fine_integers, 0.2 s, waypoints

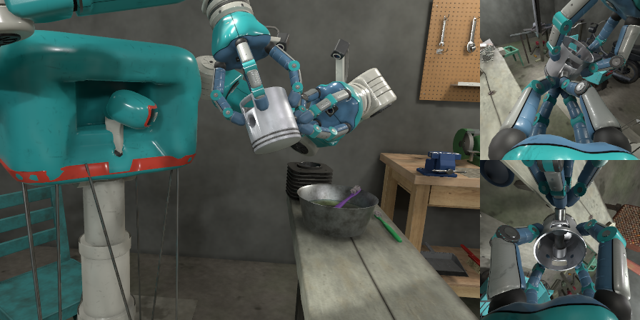R 549 20 297, 51 1 -86, 61 -71 36, 54, tips 0 -37 122, 37 0 122, 0 30 122, -30 0 122. L 563 84 278, 12 -98 -18, -70 -21 69, 0, tips 0 6 124, 7 0 124, 0 -7 125, -7 0 125. Camera 888 -312 331, -74 64 -21, 65 76 4
54877,2041,29654,26391,10863,7313,5382,0,-3693,12216,3677,0,12244,0,3028,12226,-3033,0,12226,56308,8408,27805,16949,-5970,6694,0,0,627,12439,745,0,12419,0,-665,12459,-698,0,12502

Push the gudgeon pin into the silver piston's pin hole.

54843,2057,29732,26389,10861,7335,3893,0,6,10416,-1226,-800,8942,1000,-571,10127,568,-1100,10224,56222,8064,27714,16955,-5973,6694,0,0,129,12040,-76,0,11999,0,253,11994,215,0,11993
